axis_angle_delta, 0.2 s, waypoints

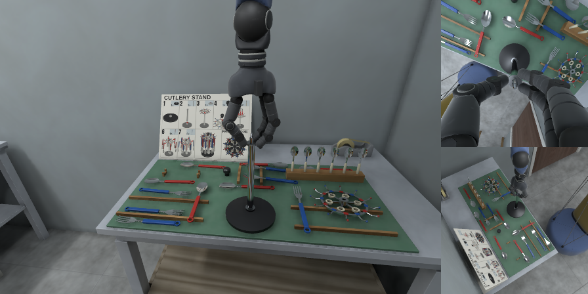R 607 -306 262, 0 0 -100, 36 -93 0, 17, tips 0 -23 176, 15 15 178, -15 18 178. Base. Camera 76 -320 504, 88 16 -44, 15 -99 -5

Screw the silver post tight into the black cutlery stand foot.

position: 0.1 0.1 0.0; rotation: 0.00 0.00 -1.00 21.0; gripper: 0.2; thumb: 0.0 1.0 -0.4; index: 0.0 -0.8 -0.3; middle: 0.0 -0.8 -0.3
base: 0.0 0.0 0.0
